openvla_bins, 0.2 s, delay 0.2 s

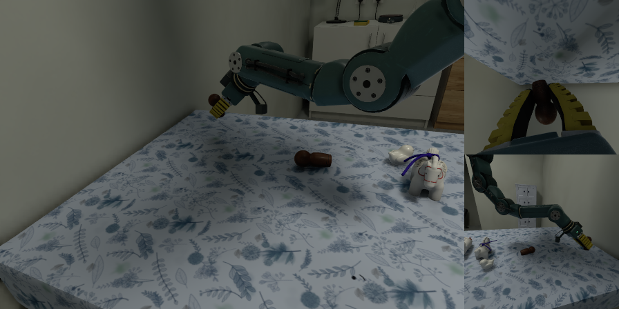R -39 -133 865, -50 37 78, -45 66 -60, 27. Base. Camera 378, -7 -88 -48

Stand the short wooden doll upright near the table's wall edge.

113 134 147 115 133 149 58 128 128 128
